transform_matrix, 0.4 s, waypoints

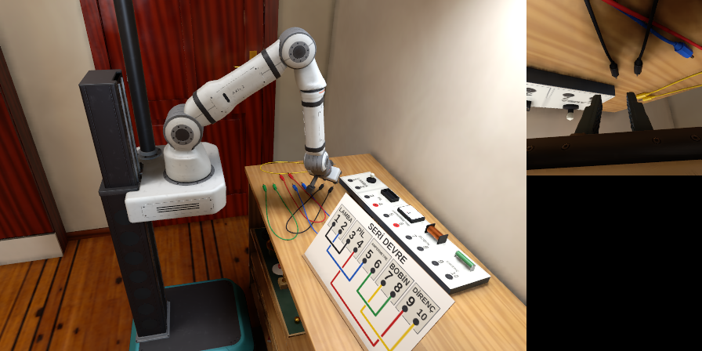R 588 66 76, 49 51 -71, -71 70 0, 32. Base. Camera 85 -1037 817, 18 83 -53, 98 -20 2
matrix: -0.496 -0.714 0.494 0.588 -0.502 0.700 0.509 0.066 -0.709 0.004 -0.705 0.076; gripper: 0.032
base: 0.000 0.000 0.000

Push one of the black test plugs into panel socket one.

matrix: -0.471 -0.748 0.468 0.596 -0.526 0.664 0.532 0.077 -0.709 0.005 -0.706 0.040
